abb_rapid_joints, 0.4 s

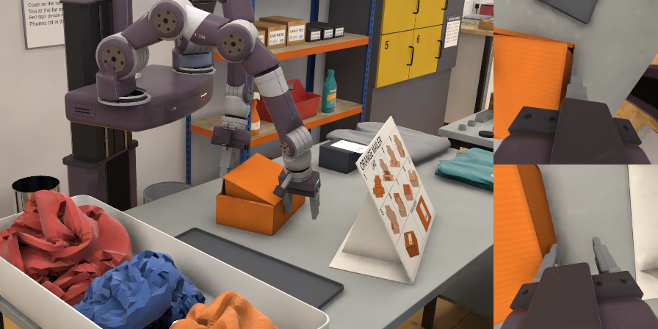R joints -10 53 40 61 45 28 -118, 489 -34 50, 1 34 -94, 100 -3 0, 62. L joints -36 20 55 103 118 19 -174, 271 -40 114, -2 -34 -94, -100 4 0, 0. Torso joints 814. Base. Camera 929 -1506 731, -35 87 -34, 92 39 3
T_ROB_R: MoveAbsJ [-10.4,53.1,40.0,61.3,44.7,28.5,-118.1], vmax, fine, tool0;
T_ROB_R: g_MoveTo 61.7;
T_ROB_L: MoveAbsJ [-35.6,20.2,54.7,102.9,117.6,18.7,-173.9], vmax, fine, tool0;
T_ROB_L: g_MoveTo 0.0;
Set_torso [813.7];
Set_base [0.0,0.0,0.0];

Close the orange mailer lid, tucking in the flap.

T_ROB_R: MoveAbsJ [-10.5,53.1,40.0,61.3,44.8,28.4,-118.2], vmax, fine, tool0;
T_ROB_R: g_MoveTo 61.9;
T_ROB_L: MoveAbsJ [-35.6,20.4,55.8,101.7,117.7,18.8,-174.0], vmax, fine, tool0;
Set_base [0.1,0.0,0.0];
